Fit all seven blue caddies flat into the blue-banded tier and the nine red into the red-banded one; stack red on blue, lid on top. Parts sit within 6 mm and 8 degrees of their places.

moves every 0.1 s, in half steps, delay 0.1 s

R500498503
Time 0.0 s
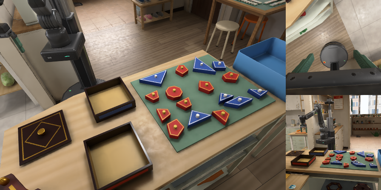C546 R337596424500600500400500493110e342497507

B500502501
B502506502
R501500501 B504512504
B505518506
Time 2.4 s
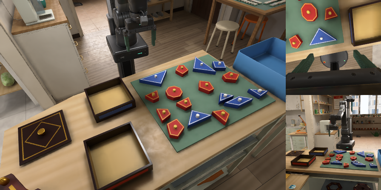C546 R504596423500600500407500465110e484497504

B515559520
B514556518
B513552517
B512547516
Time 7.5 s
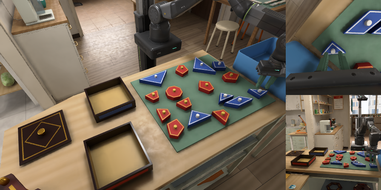C546 R632638391500600500402500520026e587551467

R499526501
R499514501
hold
R497500500
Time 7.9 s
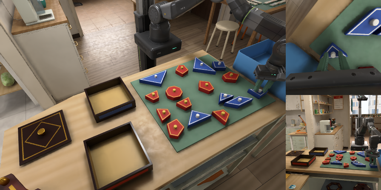C546 R632643391500600500402500520026e587552466

hold
hold
R499498501500500500474
hold
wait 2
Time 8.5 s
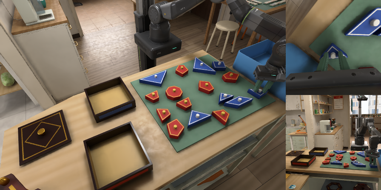C546 R632643391500600500402500520026e587553466

hold
hold
R499496501
R499488501
R499478501
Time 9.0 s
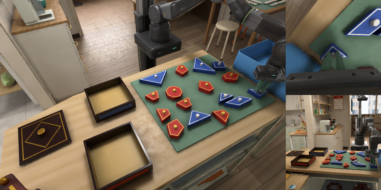C546 R632643391500600500402500520012e587552467

R499460501
R496442501
R486438503500496500500
R470444501500490500500
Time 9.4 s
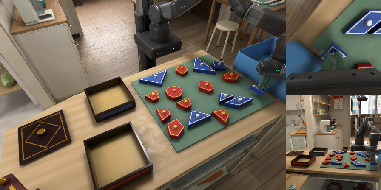C546 R632633391500600500402500520012e585547468

R442460501500482500500
R417476500500474500500
R398488502500470500500
R392494502501468501500
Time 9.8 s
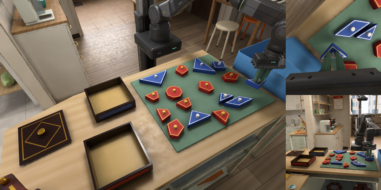C546 R620626391500600500400500507012e578539470

R391498503501466501500
R392500502500464500500
R391498503500466500500
R391496503499466501500
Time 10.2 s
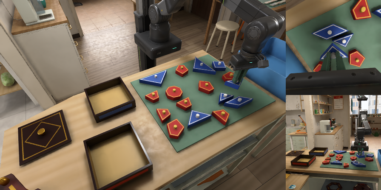C546 R594626391501600500403501478012e563527471

R392498502499466501500
R392498502501466501500
R392498502501466501500
R392498502500464500500
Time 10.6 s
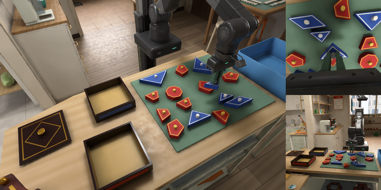C546 R570626391500600500412500453012e551522471

R392498504500464500500
R391498503500466500500
R392498502499466501500
R394498503499466501500
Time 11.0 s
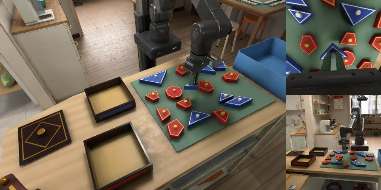C546 R546626391501600500427501431012e540519471

R394498503500466500500
R392498502500466500500
R392498502500466503500
R394498503500466503500
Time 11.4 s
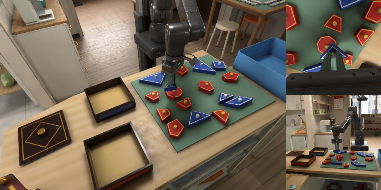C546 R522626391501600500448501415012e529518470

R394498503500464500500
R394498503500464500500
R394498503499466501500
R394498503499466501500
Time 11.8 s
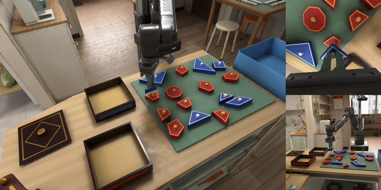C546 R498626392500600500472501404012e517519468

R394498503500466500500
R394498503500466500500
R394498503500466500500
R394498503499466501500
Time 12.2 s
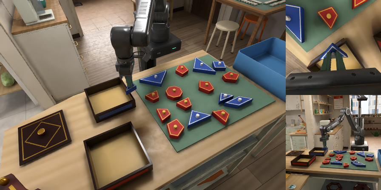C546 R474626392501600500498500400012e505523466

R394498503499464501500
R395498504501464501500
R394502503500466500500
R397506503499468501500
